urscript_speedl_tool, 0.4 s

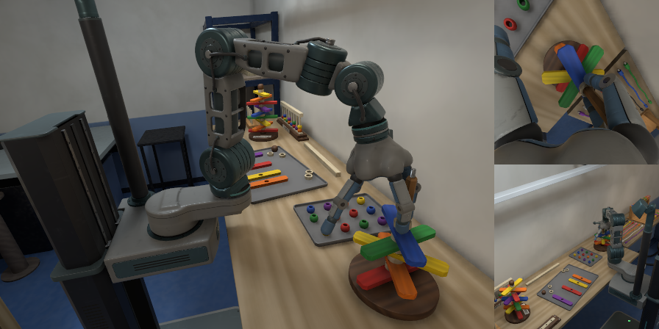R 253 326 426, 24 95 -18, 11 -22 -97, 140, tips 0 -126 136, 31 0 163, 0 32 163, -126 0 136. Base. Camera 498, -3 42 91, 100 8 0

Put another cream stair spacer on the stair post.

speedl(in_tool([-0.003, -0.003, 0.013, -0.05, 0.04, 0.00]), a=5)
rq_move(37)
set_thumb([0.000, 0.000, 0.000])
set_index([0.000, 0.000, 0.000])
set_middle([0.000, 0.000, 0.000])
set_ring([0.000, 0.000, 0.000])
set_base([0.000, 0.000, 0.000])
